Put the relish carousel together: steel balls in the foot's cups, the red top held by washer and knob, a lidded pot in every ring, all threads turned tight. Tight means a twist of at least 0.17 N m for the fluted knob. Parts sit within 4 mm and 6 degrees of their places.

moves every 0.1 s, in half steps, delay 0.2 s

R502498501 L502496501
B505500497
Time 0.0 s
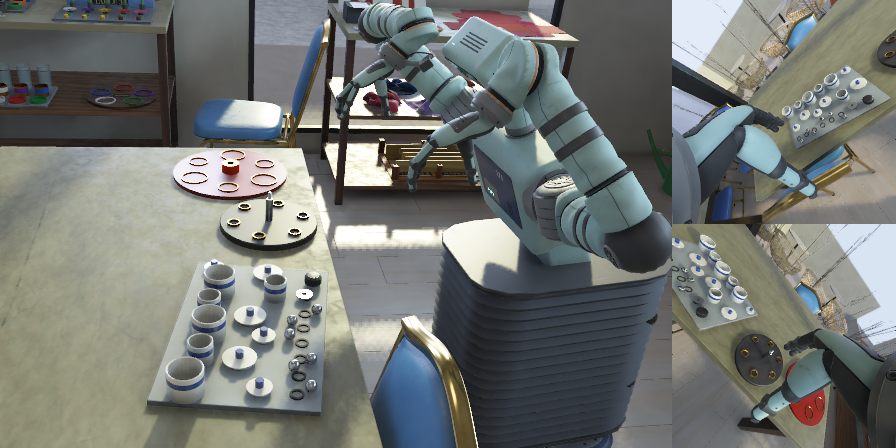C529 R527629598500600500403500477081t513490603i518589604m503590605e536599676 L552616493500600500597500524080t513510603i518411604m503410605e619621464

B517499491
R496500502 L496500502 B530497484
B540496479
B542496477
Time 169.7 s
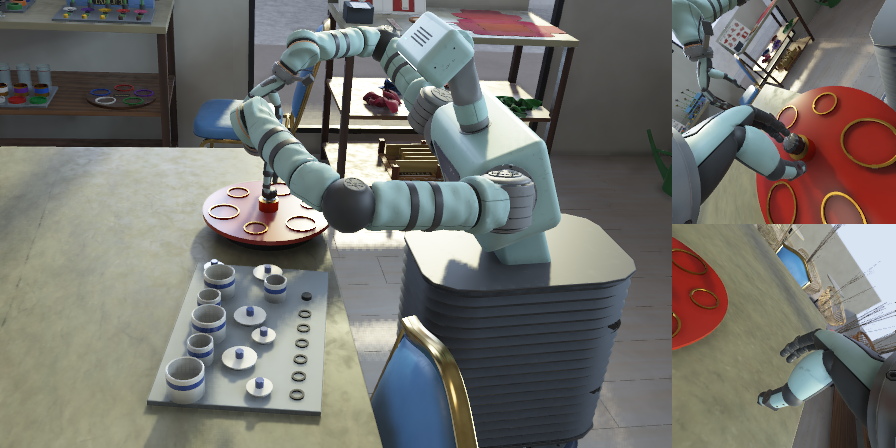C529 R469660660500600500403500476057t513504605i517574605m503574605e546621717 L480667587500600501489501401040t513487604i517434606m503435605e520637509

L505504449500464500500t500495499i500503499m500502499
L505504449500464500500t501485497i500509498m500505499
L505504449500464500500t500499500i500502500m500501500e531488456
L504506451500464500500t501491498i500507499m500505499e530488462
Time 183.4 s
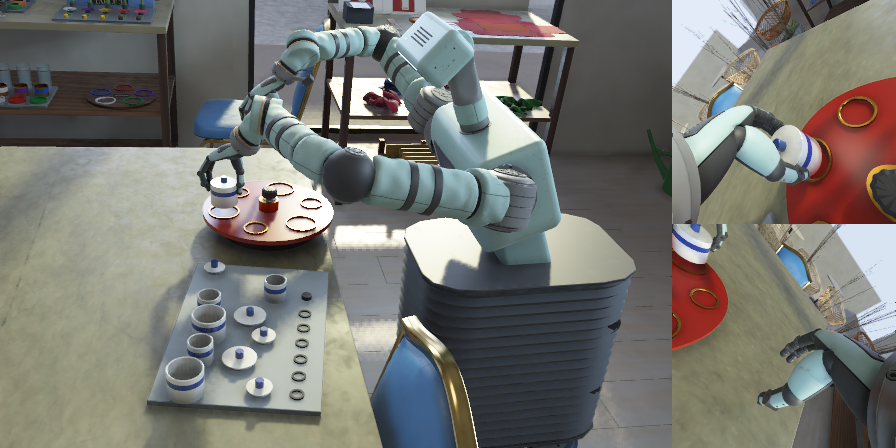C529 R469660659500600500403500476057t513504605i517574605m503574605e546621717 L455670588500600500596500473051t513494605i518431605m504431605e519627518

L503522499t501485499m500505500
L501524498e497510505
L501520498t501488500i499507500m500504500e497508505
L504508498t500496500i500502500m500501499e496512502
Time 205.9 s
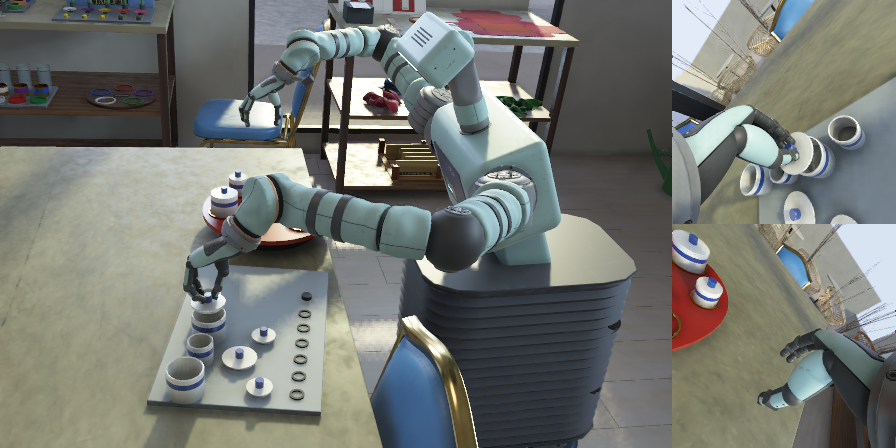C529 R469660659500600500403500476057t513504605i517574605m503574605e546621717 L462673492500600500598499522006t513470605i518452606m504451605e555628470

L502498501
L502508501
L503520502
L503522502
L502518501t501491497i500507498m500503499
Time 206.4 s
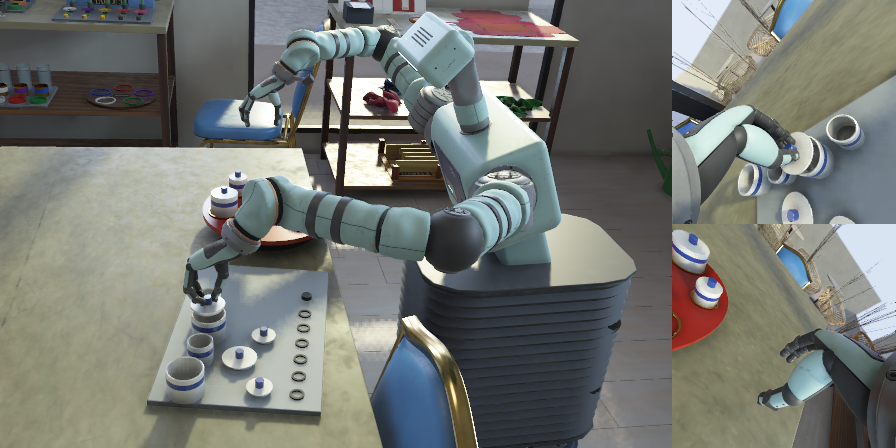C529 R469660659500600500403500476057t513504605i517574605m503574605e546621717 L462675492500600500598500522006t513470605i518452606m504451605e555629470

L502510501t500497499i500502499m500501499
L503502499t500501500i500499500m500499500
L503498499t500501500m500499500
Lt500502500i499498500m500498500
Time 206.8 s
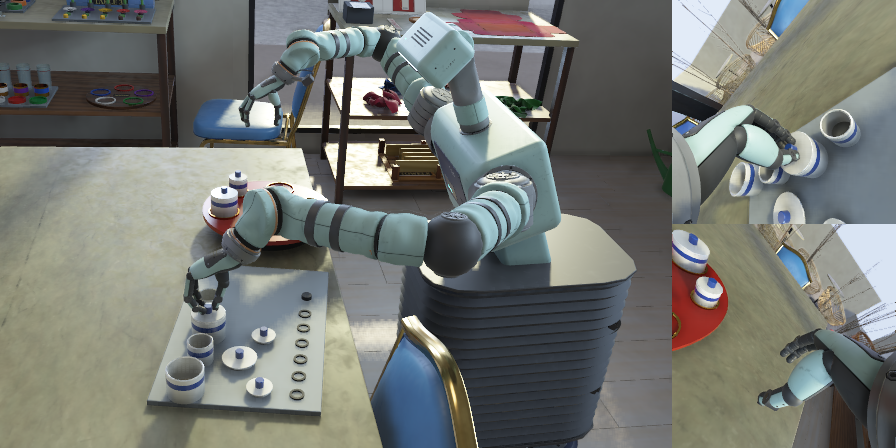C529 R469660659500600500403500476057t513504605i517574605m503574605e546621717 L462679493500600500598500522007t513471605i518451606m504451605e555630470

Lt500502500i499498500m500497500
Lt500505500i500493500m500494500
Lt500509500i500489499m500490500
Lt500513500i500486499m500486500
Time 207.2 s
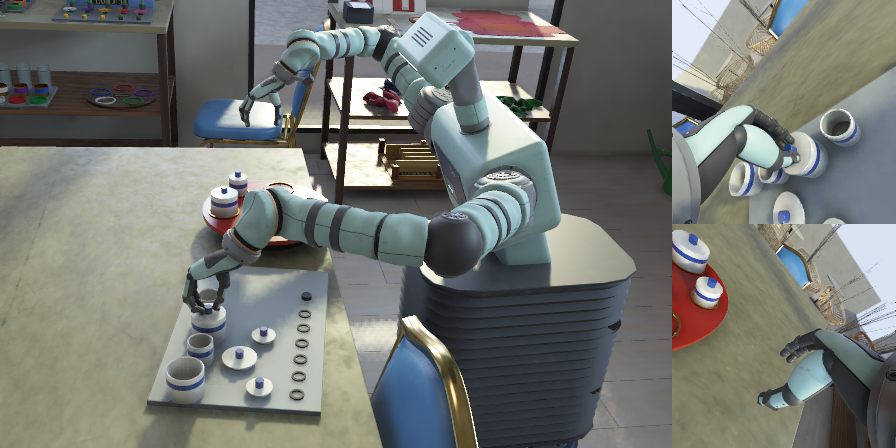C529 R469660659500600500403500476057t513504605i517574605m503574605e546621717 L462679493500600500598500522012t513473605i517449606m504448605e555630470

Lt500516500i500484500m500483500
Lt500518500i500484500m500482500
Lt500516500i500486500m500486500
Lt500510499
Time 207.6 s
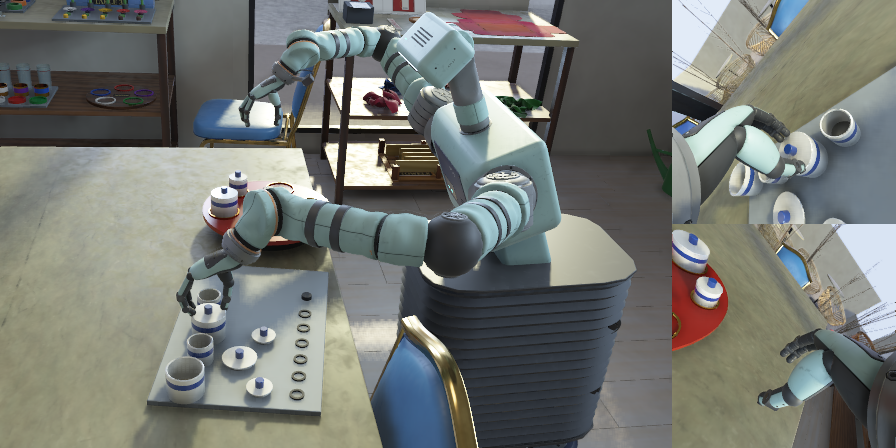C529 R469660659500600500403500476057t513504605i517574605m503574605e546621717 L462679493500600500598500522045t512489605i518431606m504431606e555630470

hold
hold
L501512498
L499526497t500497500i500501500m500502500
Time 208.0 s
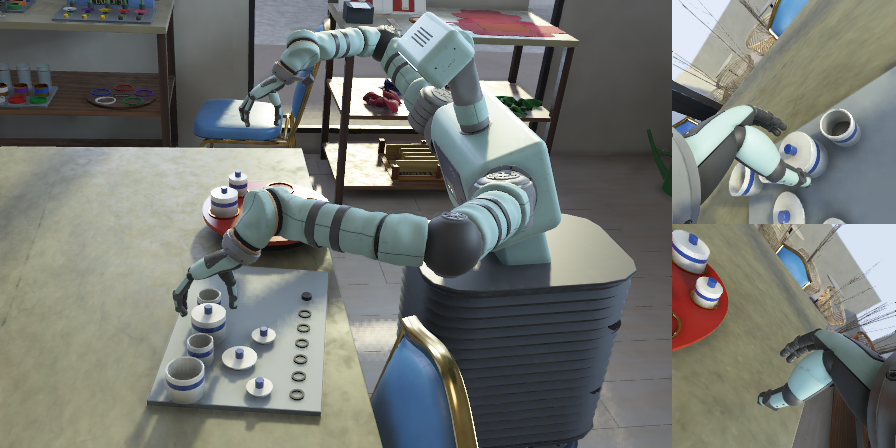C529 R469660659500600500403500476057t513504605i517574605m503574605e546621717 L462679493500600500598500522068t512501605i518420606m504420606e555630470

L499526497t500496500i500504500m500505500
L501518498499500502500m500504500
L503508499t500496501i500501500m500501500
L502500501t500490500i500504500m500502499
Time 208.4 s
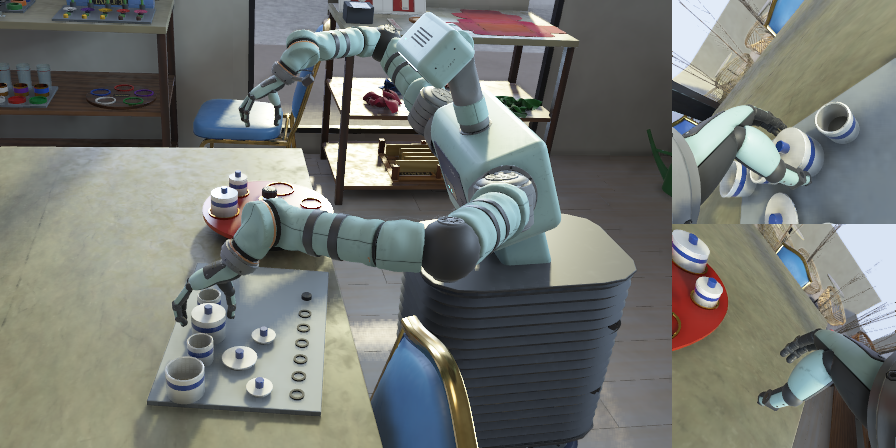C529 R469660659500600500403500476057t513504605i517574605m503574605e546621717 L461684492500600500598500522063t513498604i518423606m504423606e554632470

Lt500499500i500501500m500501500
Lt500501500m500502500
Lt500502500i500499500m500505500
Lt500501500i500499500
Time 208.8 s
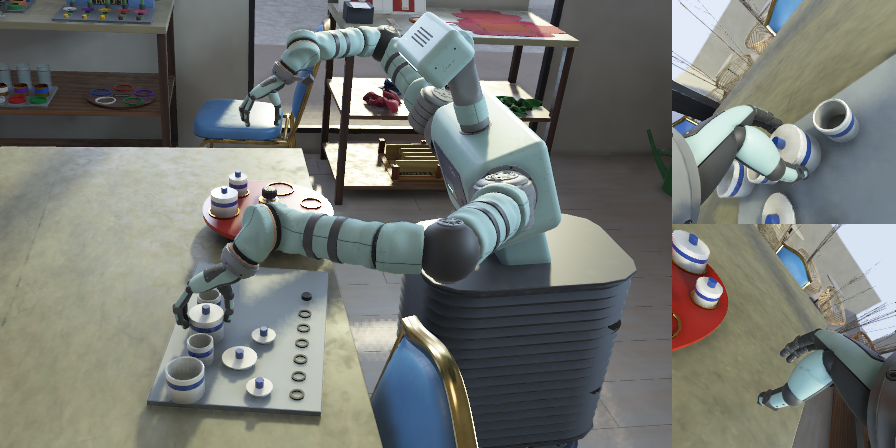C529 R469660659500600500403500476057t513504605i517574605m503574605e546621717 L461685492500600500598500522056t513494605i518425606m504425605e554633470

Lt500501500i500499500m500505500
Li500499500m500505500
Lt500496500i500502500m500501500
Lt501488500i500506500m500501500
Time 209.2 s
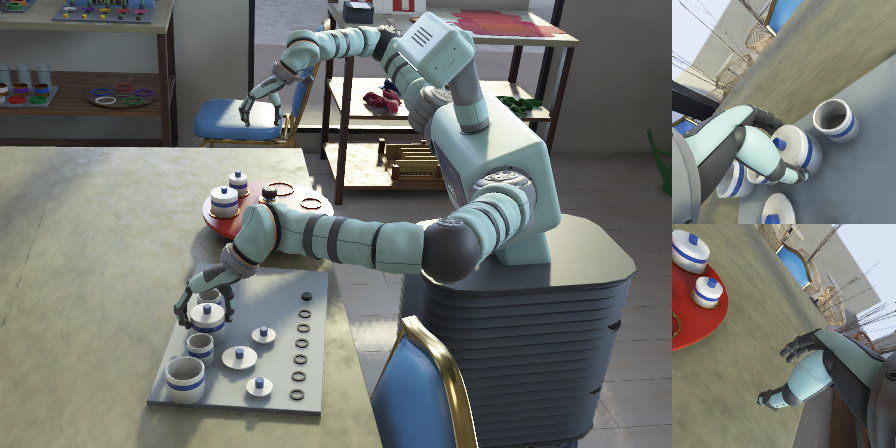C529 R469660659500600500403500476057t513504605i517574605m503574605e546621717 L461685492500600500598500522056t512496605i518424606m504430605e554633470

Lt501483499i500509500m500503499
Lt501487499m500505499
Lt500487499i500509500m500509499
Lt500487499m500510499
Lt500486498
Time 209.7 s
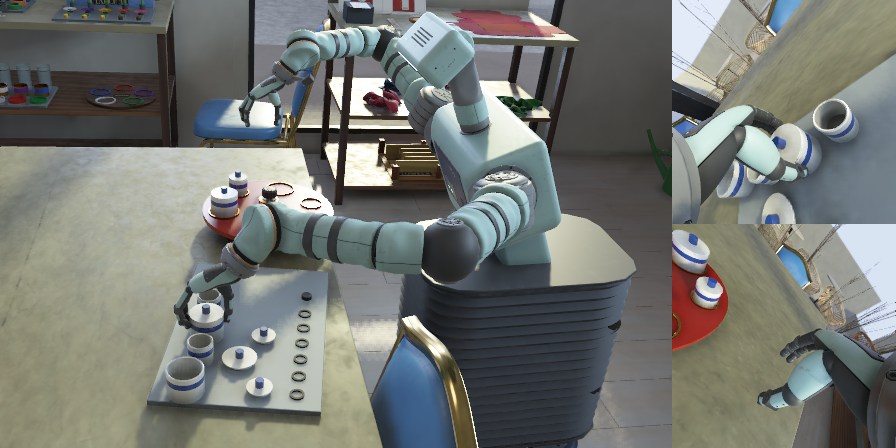C529 R469660659500600500403500476057t513504605i517574605m503574605e546621717 L461685492500600500598500522051t513492605i518427606m504428605e554633470

hold
L503494499
L503476499
L503452502
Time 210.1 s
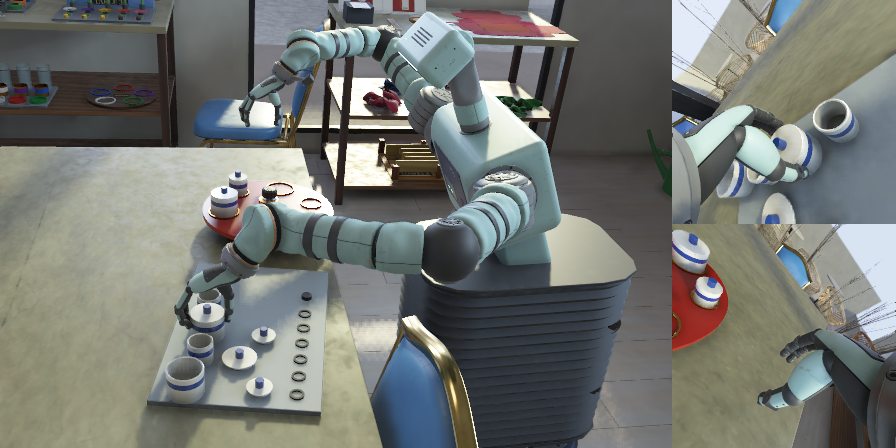C529 R469660659500600500403500476057t513504605i517574605m503574605e546621717 L461685492500600500598500522051t513493605i518429606m503430605e554633470

L503428507
L503412514500502500500
L509410531500506500500
L513416552500508500500e487468513
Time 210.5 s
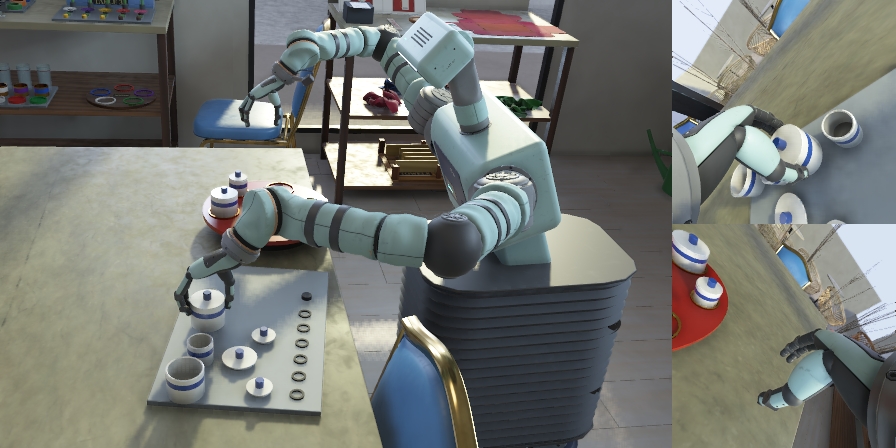C529 R469660659500600500403500476057t513504605i517574605m503574605e546621717 L461676492499600500598501522051t513493604i518429606m503430606e555630470

L515434572500510500500e481470524
L517456588500512500500
L521478597500512500500
L522490600500514500500
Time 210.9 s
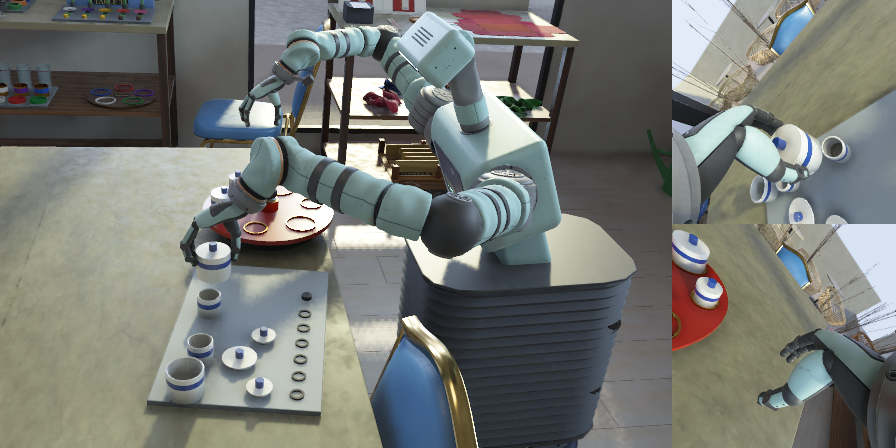C529 R469659659500600500403500476057t513504605i517574605m503574605e546621717 L463659503499600500599501516051t513493604i518429606m503430606e553623473

L522496600501514498500
L522498600501514498500
L522502600502516501500
L522502600502518501500
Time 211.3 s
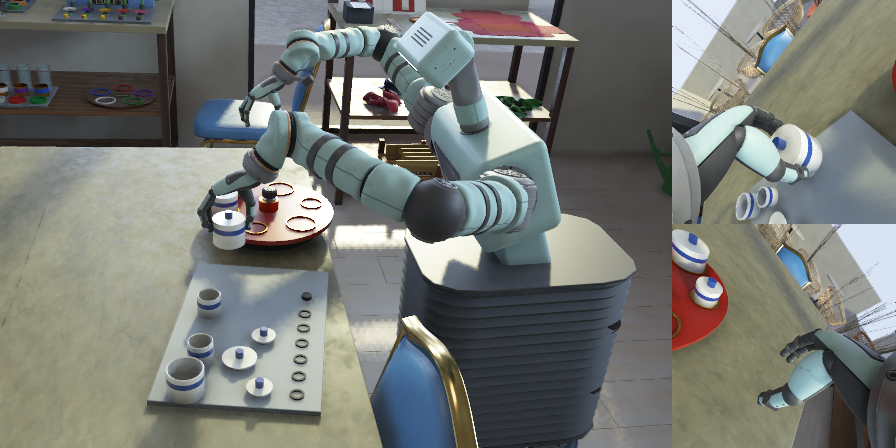C529 R469660659500600500403500476057t513504605i517574605m503574605e546621717 L467656525500600499600500506051t513493604i518429606m503430606e547620478

L522500600500516500500
L522500600500516500500t499485498m501507498e458492550
L522500600503518499500e462490552
L523500598503516499500
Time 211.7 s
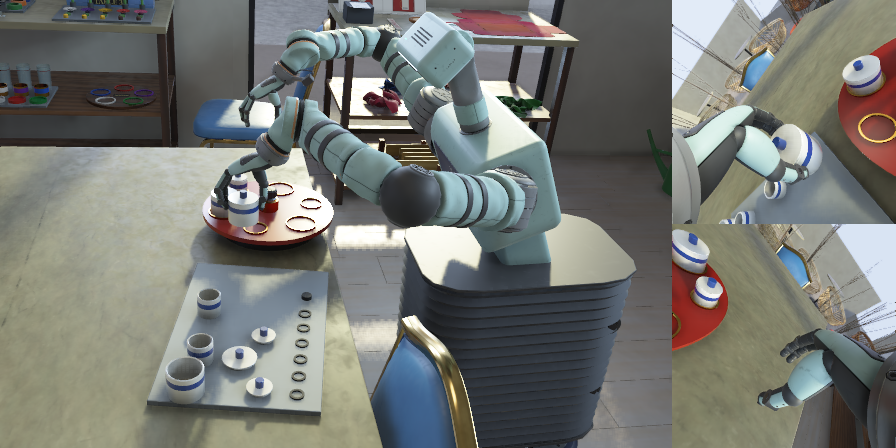C529 R469660659500600500403500476057t513504605i517574605m503574605e546621717 L471657548500600499600500494051t513493604i518429606m503430606e539619486

L521500597500516500500
L520500598500516500500
L523500598502514501500
L523500598502514501500
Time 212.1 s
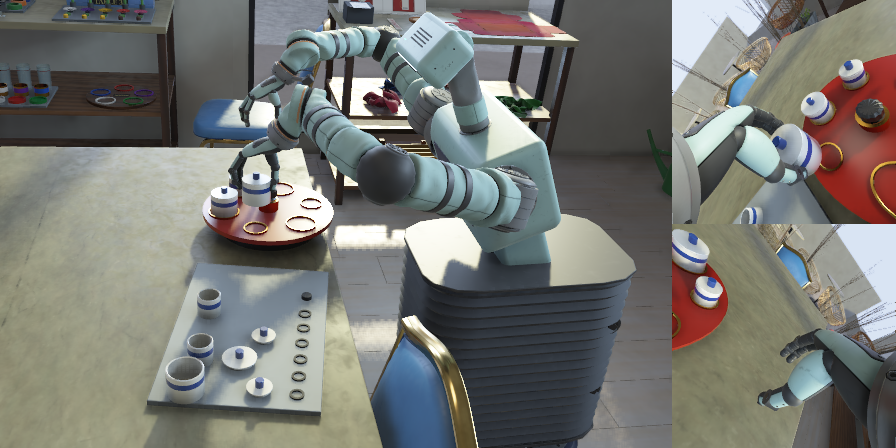C529 R469660659500600500403500476057t513504605i517574605m503574605e546621717 L475658571500600499598500481051t512493604i518429606m504430605e530616499

L521500597502514501500t501485499i499507499m500508499
L521502597502512501500
L521504597502512501500
L522508595500510500500
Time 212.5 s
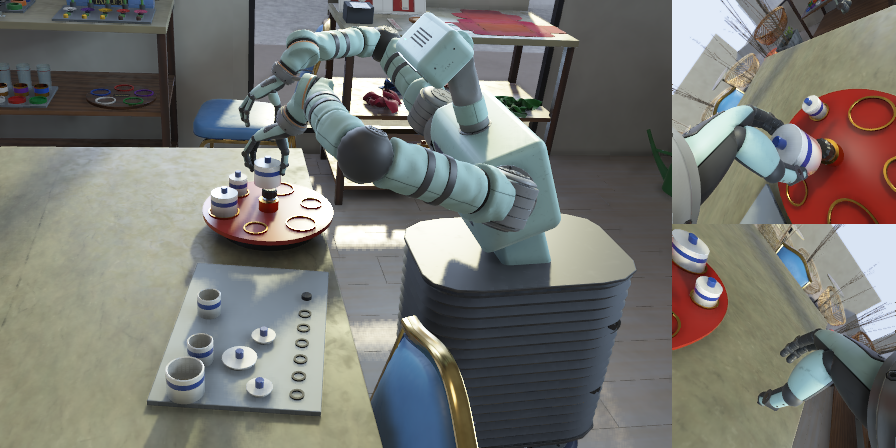C529 R469660660500600500403500476057t513504605i517574605m503574605e546621717 L479659593500600499596500471051t511493604i518429606m504430605e524615515

L519522584500508500500
L515534568502506501500
L509538538
L504534512t502485499
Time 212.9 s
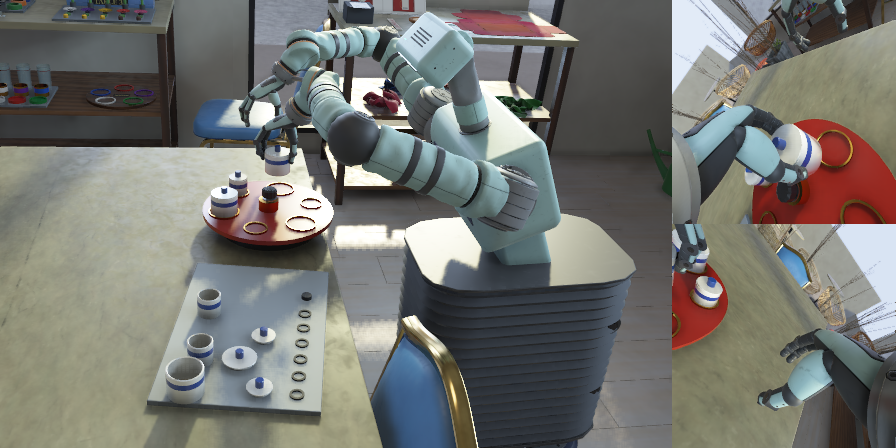C529 R469660660500600500403500476057t513504605i517574605m503574605e546621717 L483663615500600499593499463051t512493604i517429605m504430605e520616533

L503520499
hold
L504496498
hold
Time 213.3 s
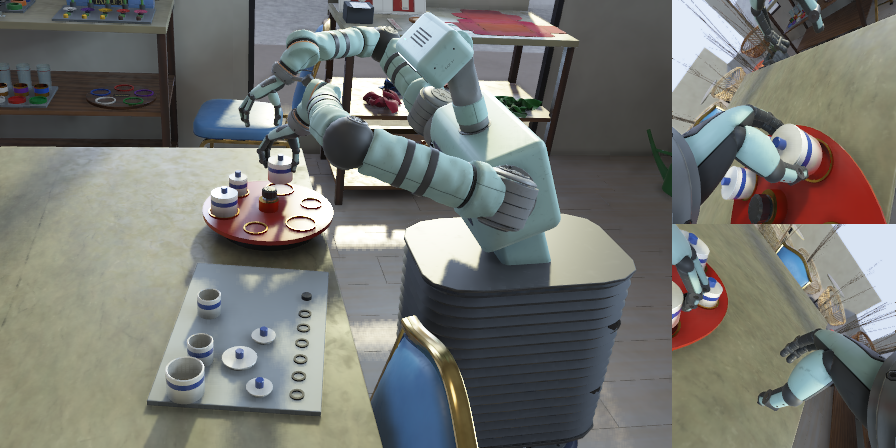C529 R469660659500600500403500476057t513504605i517574605m503574605e546621717 L483670620500600500593500462051t513493604i517429605m504430605e518621537

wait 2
L502496497
L502496497
L502496497
hold
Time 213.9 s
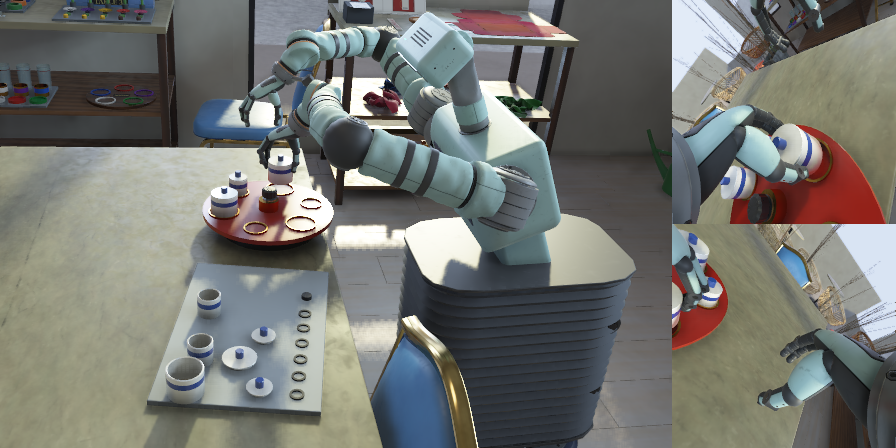C529 R469660659500600500403500476057t513504605i517574605m503574605e546621717 L483670620500600500593500462051t513493604i517429605m504430605e518621537

hold
L504510498
L505522496
L502522497
L501518498t500488500i500505500m500506499
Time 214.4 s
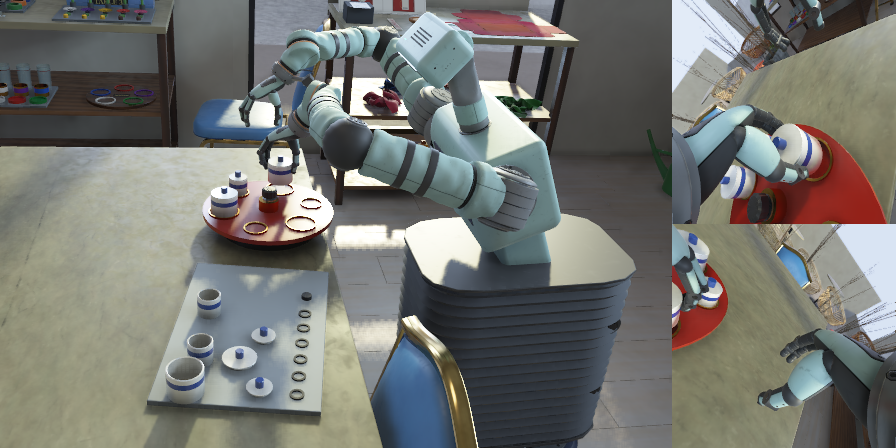C529 R469660660500600500403500476057t513504605i517574605m503574605e546621717 L484672620500600500593500462051t513493604i517429605m504430605e518621537

L503510499t500496500i500502500m500502500
L504502498t500501500i500499500m500499500
Lt500501500i500499500
Lt500501500i500498500m500498500
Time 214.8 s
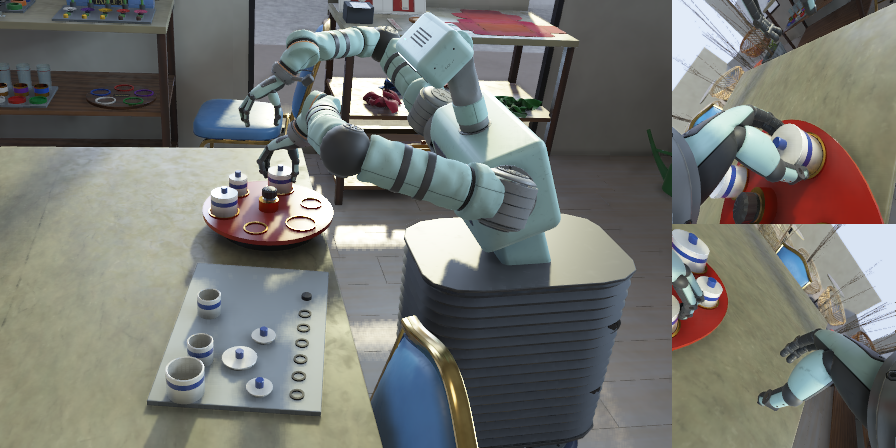C529 R469660659500600500403500476057t513504605i517574605m503574605e546621717 L484676620500600500593500462051t513494605i518429605m504430605e517624537

Lt500502500i500497500m500497500
Lt500505500i500494500m500494500
Lt500507500i500494500m500492500
Lt500505500
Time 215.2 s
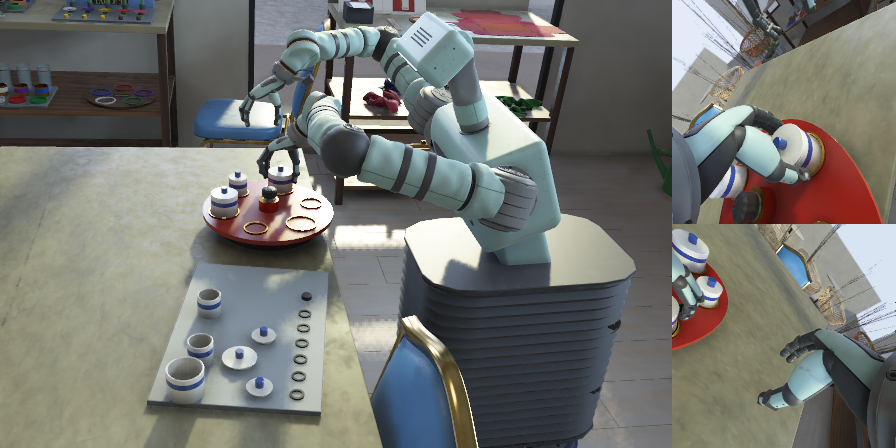C529 R469660659500600500403500476057t513504605i517574605m503574605e546621717 L484677619500600500593500462056t513496604i518426605m504428605e517624537

Li500498500
L501492498
L502468497
L502446485
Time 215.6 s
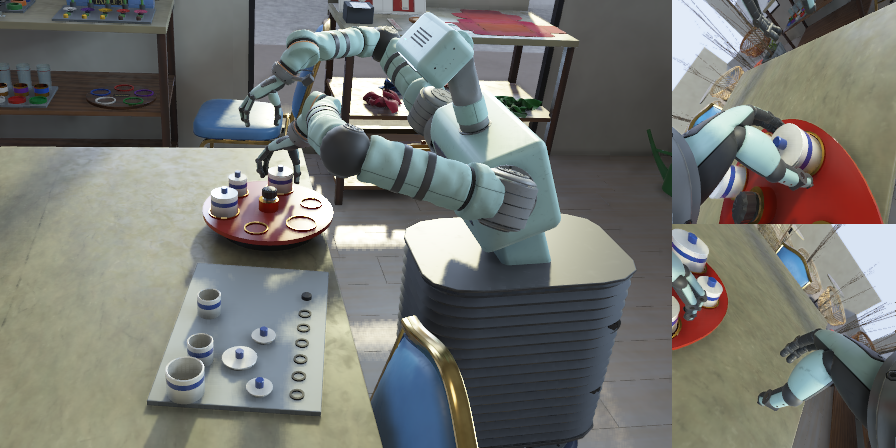C529 R469660659500600500403500476057t513504605i517574605m503574605e546621717 L484677619500600500593500462069t513502604i518420605m503420605e517624537

L504440455500498500500
L502450427500496500500t500496500i500503500m500503500
L500468407500494500500t500491500i500509500m500509500
L502486396500490500500t500488500i500512500m500512500
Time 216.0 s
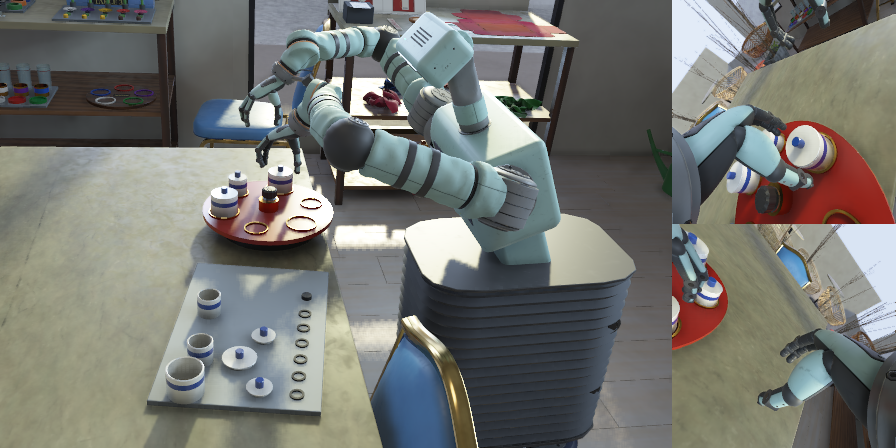C529 R469660660500600500403500476057t513504605i517574605m503574605e546621717 L484668615500600500593500463070t513502604i518420605m503420605e519619532

L501498393500488500500t500488500i500511500m500512500
L501504393498488499500t500489500i500511500m500512500
L502506392498486499500t500489500i500510500m500511500
L502508392498486499500i500505500m500505500
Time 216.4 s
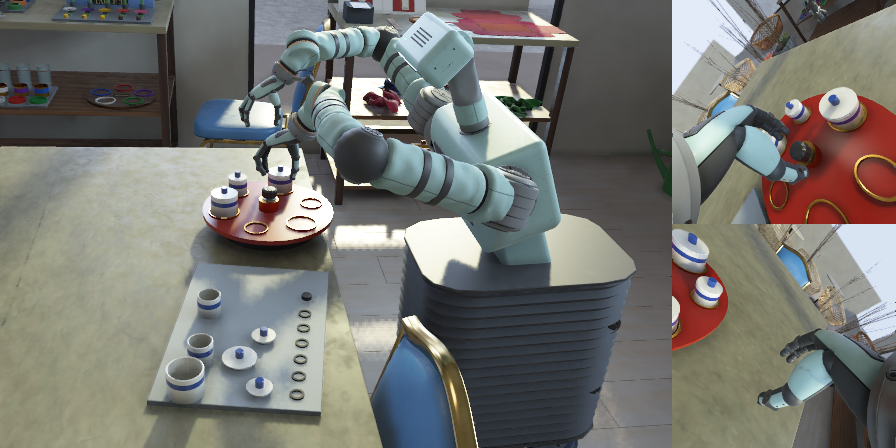C529 R469660659500600500403500476057t513504605i517574605m503574605e546621717 L484664593499600501595501469046t513491605i518432605m504431605e524617512

L501508393498486499500t500497500i500504500m500503500
L501508393500484500500
L501508393500484500500t500496499i500505499m500503499
L501508393498484499500t500499500i500501500m500501500
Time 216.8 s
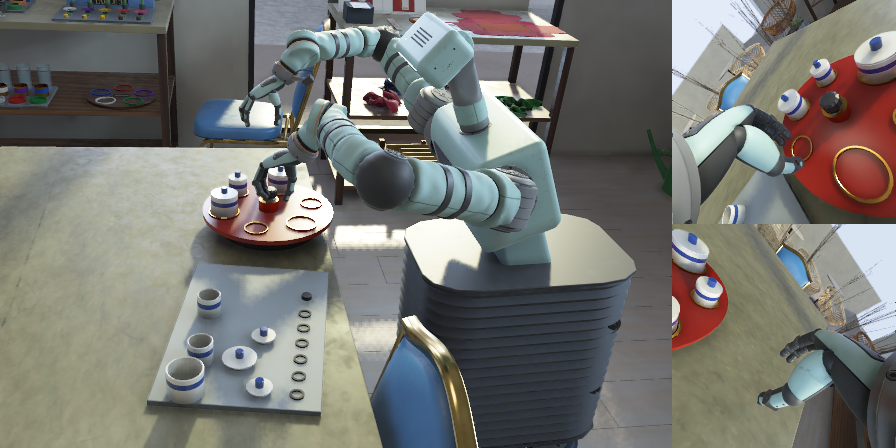C529 R469660659500600500403500476057t513504605i517574605m503574605e546621717 L484666570499600500598501479027t513481605i518440606m504441605e533618494

L501508393498484499500t500499500i500499500
L501506393498484499500
L501506393498486499500
L502508396500486500500e563508458
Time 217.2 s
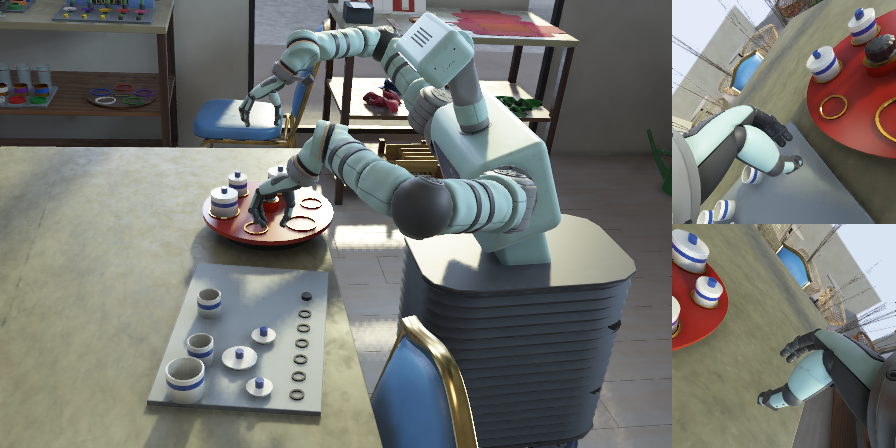C529 R469660659500600500403500476057t513504605i517574605m503574605e546621717 L485668546499600500600501491024t513479604i518443605m504442605e546621479

L502508396500486500500e559504468
L502506396498488499500
L500506395500488500500
L499506397500490500500
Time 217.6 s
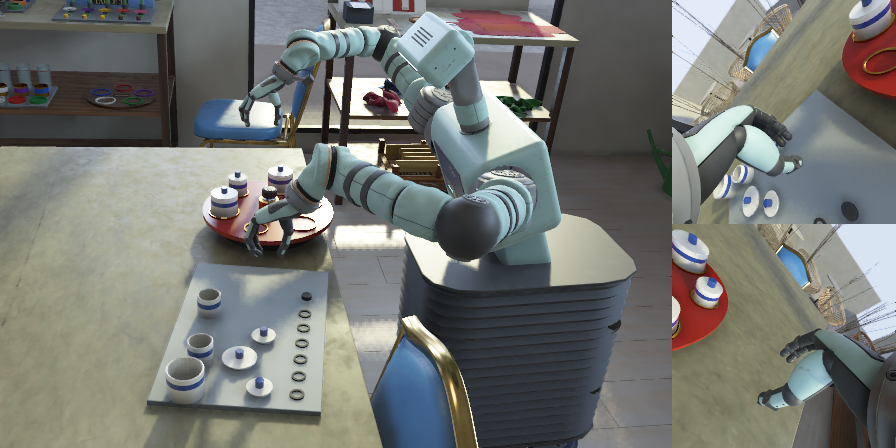C529 R469660659500600500403500476057t513504605i517574605m503574605e546621717 L485671522500600500600500502025t513479604i518442605m504442605e561623469

L502512403498492499500
L503516418497494501500
L503524445499496502500
L500526472
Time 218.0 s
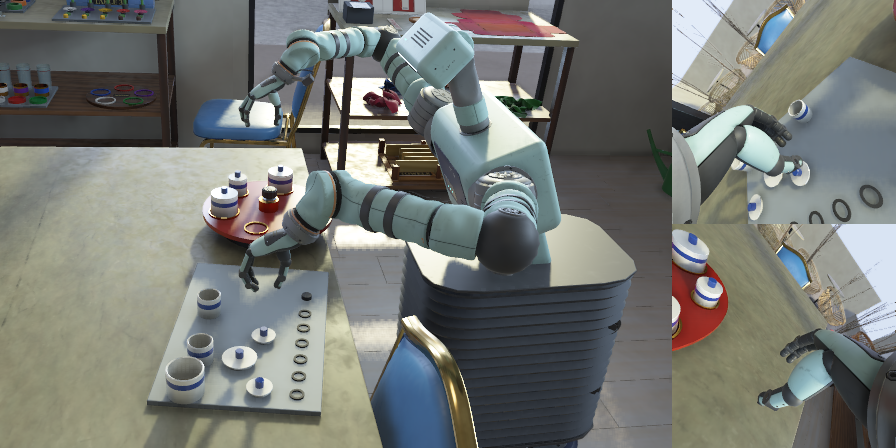C529 R469660659500600500403500476057t513504605i517574605m503574605e546621717 L485673499500600501600500510025t513479604i518442605m504442605e574625464

L501514491
hold
hold
hold
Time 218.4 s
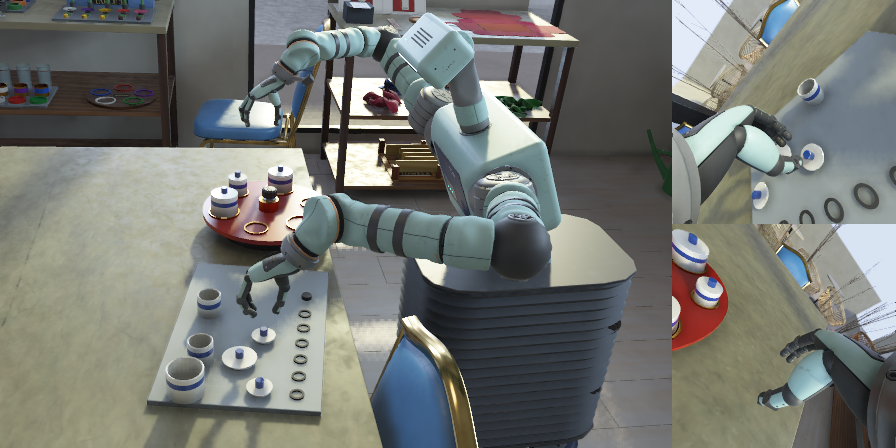C529 R469660659500600500403500476057t513504605i517574605m503574605e546621717 L485678491500600500599500511025t513479604i518442605m504442605e577626463

hold
L502498501
L501498503
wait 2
L502500501
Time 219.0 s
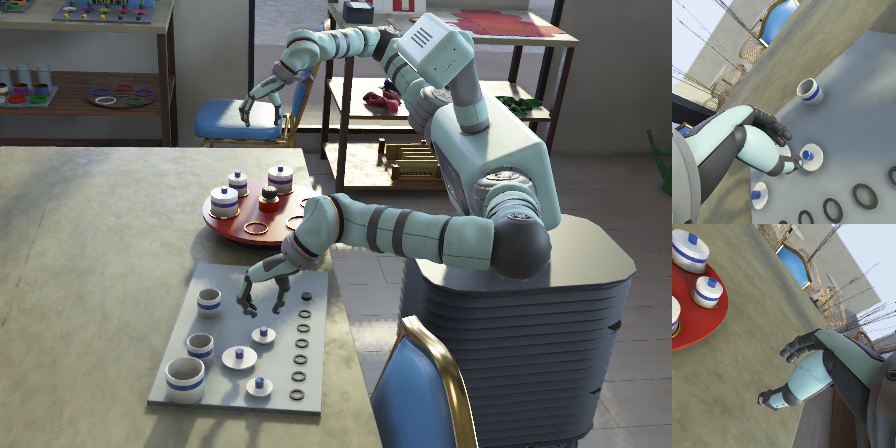C529 R469660659500600500403500476057t513504605i517574605m503574605e546621717 L485679492500600500599500511025t513479604i518442605m504442605e577626463

L502522501
L503542499t500497500i500503500m500503500
L503544499t500498500i500502500m500501500
L502534501t500493499i500504499m500502499
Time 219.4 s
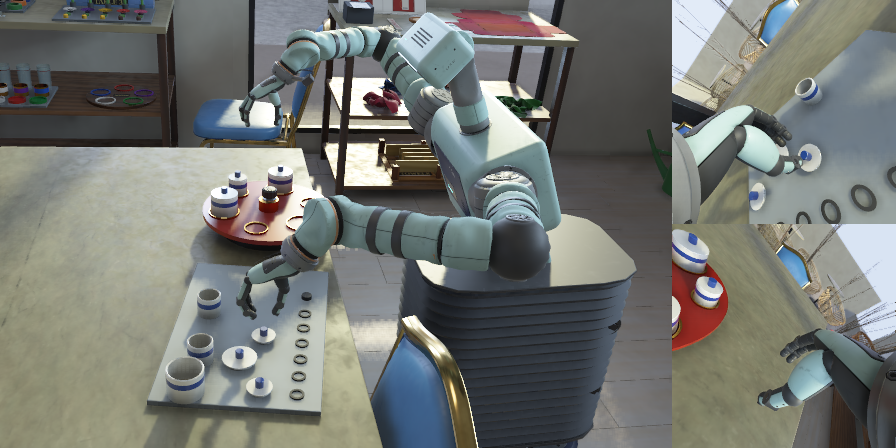C529 R469660659500600500403500476057t513504605i517574605m503574605e546621717 L485681492500600500599500512025t513479604i518442605m504442605e576627463

L503518502t500499500i500501500m500501500
Lt500497499i500502499m500502499
Lt500500501i500501500m500501500
Lt500499500
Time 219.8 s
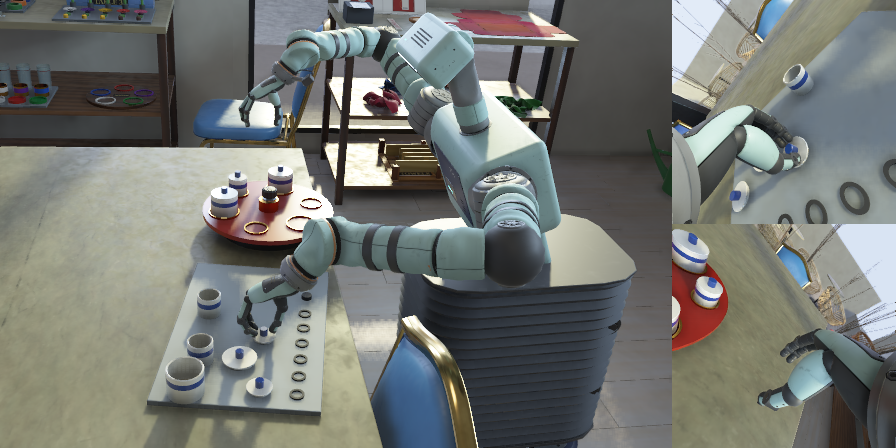C529 R469660659500600500403500476057t513504605i517574605m503574605e546621717 L485689492500600500599500511017t513475604i518445605m504444605e575629463

Lt500495499i500502500m500501500
Lt500496500i500503500m500504500
hold
Lt500498501i500503501m500504501
Lt500496500i500503500m500504500
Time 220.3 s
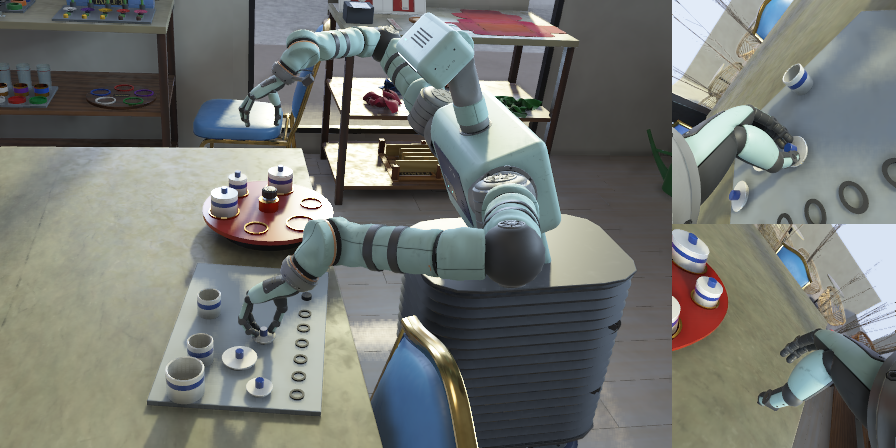C529 R469660659500600500403500476057t513504605i517574605m503574605e546621717 L485689492500600500599500511012t513471604i518448605m504447605e575629463

Lt500501500i500499500m500505500
Lt500497499i500502499m500501499
Lt500492497i500505498m500501498
Lt500491497
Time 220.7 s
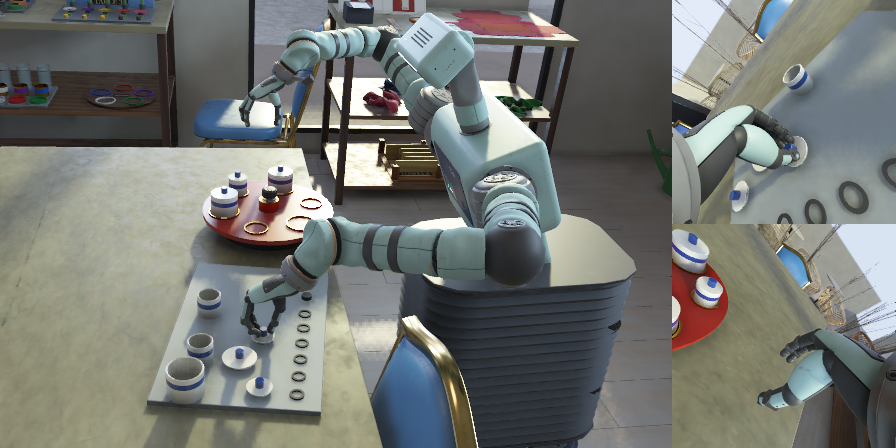C529 R469660659500600500403500476057t513504605i517574605m503574605e546621717 L485689492500600500599500511009t513471605i518449605m504450606e575629463

Lm500502499
hold
hold
L500474500m500503499
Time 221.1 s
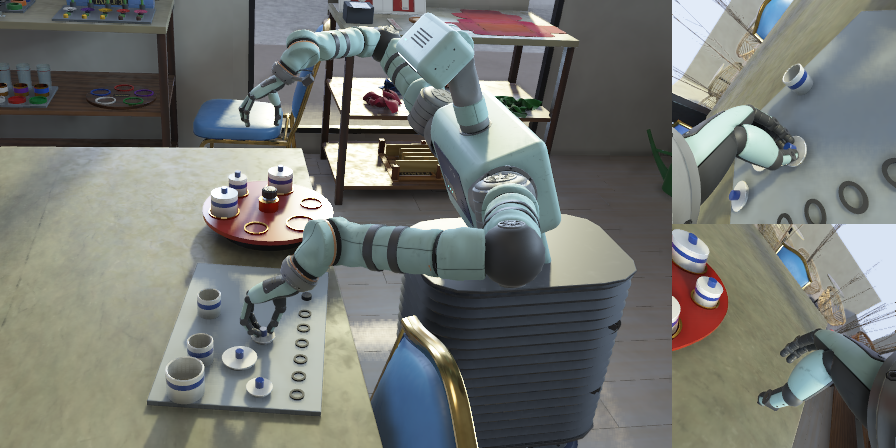C529 R469660659500600500403500476057t513504605i517574605m503574605e546621717 L485689492500600500599500511007t513469604i518450605m503450605e575629463

L496450502
L482434515500498500500
L462430528500494500500e452484518
L439446543500494500500e425488527
